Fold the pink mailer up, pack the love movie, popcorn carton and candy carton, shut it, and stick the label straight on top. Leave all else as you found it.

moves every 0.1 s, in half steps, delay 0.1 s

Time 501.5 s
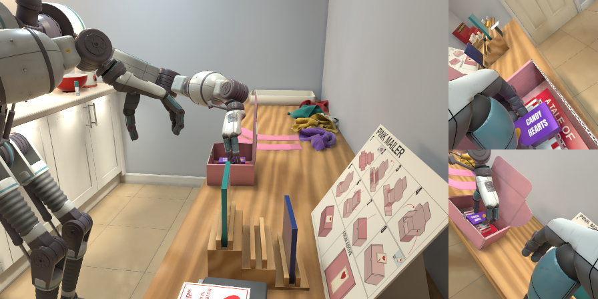C519 R453559472508600503596491528085t521507653i530612655m506612654e339522386 L509604539513599498508501600052t521481653i529409655m506408654e434551650

Rt500511500i500490500m500489500 Lt500507500i500489500m500491500
Rt500511500i500489500m500489500 Lm500491500
Rt500509500i500489500m500489500 Lt500502500m500494500
Rt500507500i500489500m500490500
Rt500501500i500498500m500499500
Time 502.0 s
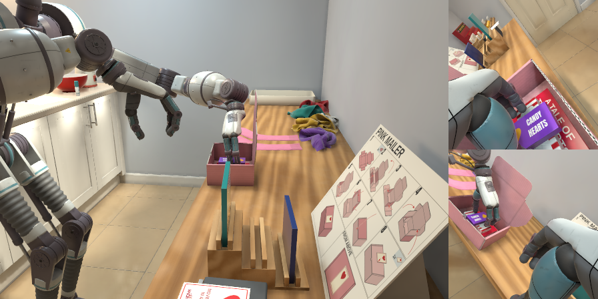C519 R453559472508600503596491528052t521523653i530595655m506595654e339522386 L509604539513599498508501600069t521487653i529398655m506398654e434551650

Rt501510499i500493499m500497500
Rt500499500i500498500
Rt500501500i500497500m500498500
Rt500497500i500501500m500499500
Rt500499500
hold
R508500504499492498500 L500486500
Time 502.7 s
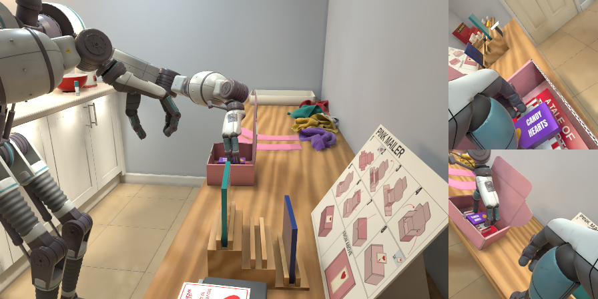C519 R453559472508600503596491528047t521525653i530591654m506592654e339522386 L509604539513599498508501600069t521487653i529398655m506398654e434551650

R522498513496476498500 L500460500
R533496520495464496500 L501428502
R537496522495462496500 L502402503500502500500e516456511
R537496522495462496500 L502398516502510499500e517450512
R537494522496460495500 L505406536502524496500e515452516
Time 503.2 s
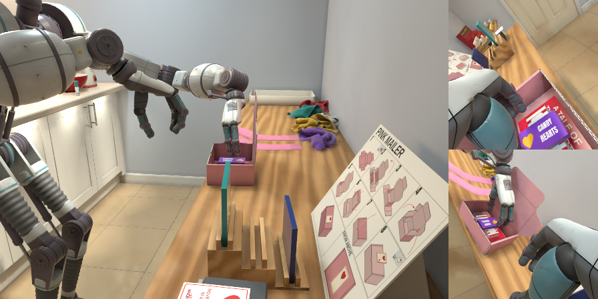C519 R460559476510599501586491551047t521525653i530592654m506592654e348526389 L509588540513599498509501600069t521487653i529398655m506398654e437543652

R537496522496460495500 L505432554502534496500
R537496522495460496500 L507450560502540496500
R537496522494462495500 L509460561504540495500
R537498522494462495500 L509466561504540495500
R537496522495462496500 L507466562504540495500
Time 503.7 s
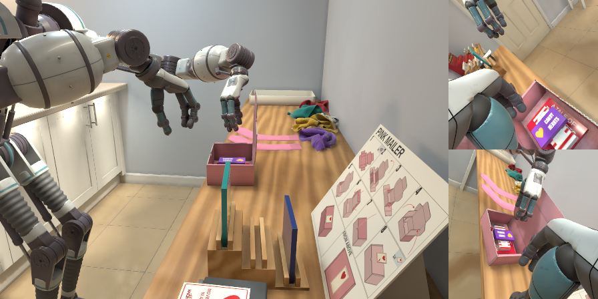C519 R470557482514599501562491578047t521525653i530592654m506592654e361531394 L510572553518598495539498592069t521487653i529398655m506398654e438536656

R537496522495460496500 L506466561504540495500
R539496521495460496500 L507466562505540494500e506468508
R537498522495460496500 L509464561505540494500e506464508
R537494522495462496500 L508452557504538495500e508462507
R536496521494462495500 L505434546502532496500e510460503
